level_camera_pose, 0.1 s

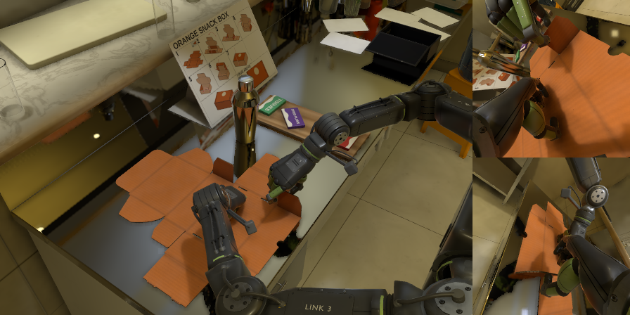R 112 848 777, -17 98 12, -82 -8 -57, 28, tips 17 18 106, 16 78 107, 6 44 74, -10 41 66, -22 39 60. L -30 911 761, -19 97 15, -55 2 -83, 29, tips 15 -17 107, 16 -78 107, 6 -44 75, -10 -41 66, -22 -39 59. Base. Camera 911, -1 67 74, 100 1 0
R528712444483598512418492443028t500500500i500500500m500500500r500500500l500500500 L492728440481597515445502417029t500500500i500500500m500500500r500500500l500500500 B500500500

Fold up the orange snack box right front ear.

R526713442483598512418492443029t500498500i500499500m500501501 L493733439481597514444501417030t499501502i500500502
